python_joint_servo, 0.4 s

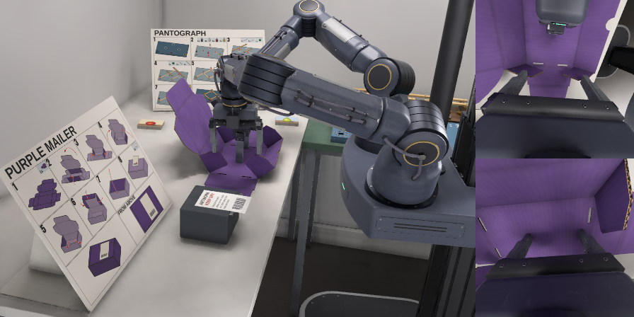R joints 37 58 50 106 -76 63 58, 454 -198 15, 1 0 -100, -7 -100 0, 96. L joints 1 70 55 84 -65 77 -23, 458 -56 88, -7 -5 -100, -100 7 7, 110. Torso joints 456. Base. Camera 332 1276 677, 8 -90 -42, -99 -11 4
right.servo_j([0.639, 1.005, 0.868, 1.846, -1.334, 1.101, 1.019])
right.gripper.move(0.096)
left.servo_j([0.017, 1.228, 0.957, 1.464, -1.137, 1.352, -0.399])
left.gripper.move(0.110)
torso.move(0.456)
base.move(0.000, 0.000, 0.000)

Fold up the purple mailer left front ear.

right.servo_j([0.640, 1.023, 0.853, 1.843, -1.348, 1.088, 1.023])
left.servo_j([0.033, 1.234, 0.936, 1.541, -1.145, 1.308, -0.357])
torso.move(0.454)
